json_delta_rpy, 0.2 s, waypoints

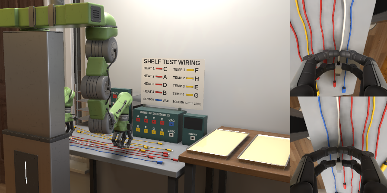R 347 -126 832, -8 1 -100, 99 -8 -8, 0, tips 18 -8 130, 18 5 131, -18 14 129, -18 -14 130. L 350 277 832, -9 2 -100, -100 1 9, 0, tips 19 8 130, 18 -5 130, -18 -14 130, -18 14 130. Base. Camera -1053 -1029 1351, 87 47 -14, 48 -88 1

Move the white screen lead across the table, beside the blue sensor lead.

{"right": {"position": {"x": 0.1, "y": -0.4, "z": 0.0}, "thumb": {"thumb_x": 0.1, "thumb_y": 8.9, "thumb_z": -6.1}, "index": {"index_x": 0.0, "index_y": -14.8, "index_z": -10.1}, "middle": {"middle_x": 0.0, "middle_y": -12.8, "middle_z": -6.3}, "ring": {"ring_x": 0.0, "ring_y": 13.9, "ring_z": -7.6}}, "left": {"position": {"x": 0.1, "y": -0.3, "z": 0.2}, "thumb": {"thumb_x": -0.1, "thumb_y": -9.3, "thumb_z": -6.2}, "index": {"index_x": 0.0, "index_y": 13.9, "index_z": -9.2}, "middle": {"middle_x": 0.0, "middle_y": 13.3, "middle_z": -7.0}, "ring": {"ring_x": 0.0, "ring_y": -13.0, "ring_z": -7.0}}, "base": {"forward": -4.7, "left": 0.3, "turn_left": 0.0}}
